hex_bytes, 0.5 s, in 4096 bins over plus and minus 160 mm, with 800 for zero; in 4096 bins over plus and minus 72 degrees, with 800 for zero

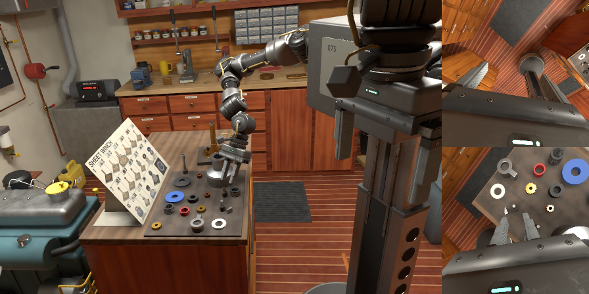R -29 649 1042, -35 86 -36, -72 0 69, 32. L 178 228 363, 0 100 0, -39 0 92, 110. Base. Camera 771, -4 44 89, 100 9 0

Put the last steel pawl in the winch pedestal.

7DD664B058B98C16E7B5F800800800800800800000800800800
